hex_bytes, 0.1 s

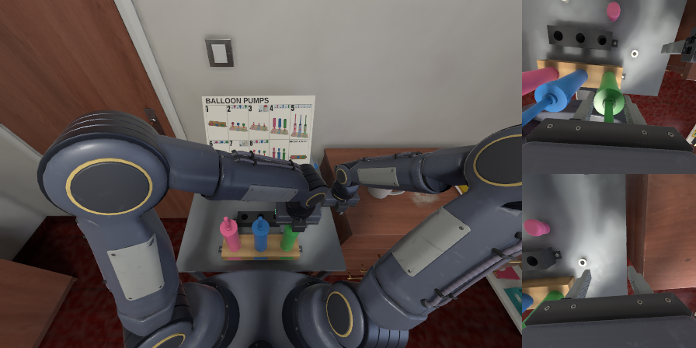R 258 623 327, 0 100 0, 100 0 1, 67. L 94 536 226, 0 100 1, 100 0 1, 51. Base. Camera 745, 0 78 63, 100 0 0

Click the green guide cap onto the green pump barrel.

8008008008008008006478037FE7D68017F97FCA15800800800
